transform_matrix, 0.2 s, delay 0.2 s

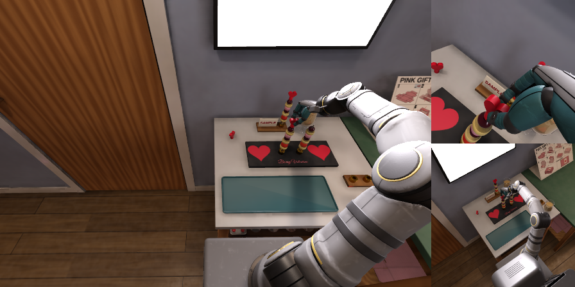R 541 -142 204, -3 29 -96, 99 11 0, 3, tips 13 27 104, 14 48 106, 6 37 55. Base. Head -1 50. Camera 16 157 696, 65 -1 -76, -1 -100 0
matrix: -0.107 0.994 -0.031 0.541 0.951 0.112 0.290 -0.142 0.291 0.001 -0.957 0.204; gripper: 0.003; thumb: 0.013 0.027 0.104; index: 0.014 0.048 0.106; middle: 0.006 0.037 0.055
base: 0.000 0.000 0.000
head: -0.012 0.865

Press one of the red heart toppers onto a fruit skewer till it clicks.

matrix: -0.107 0.994 -0.033 0.542 0.951 0.112 0.289 -0.141 0.291 -0.001 -0.957 0.211; gripper: 0.000; thumb: 0.014 0.033 0.103; index: 0.015 0.041 0.103; middle: 0.006 0.037 0.054
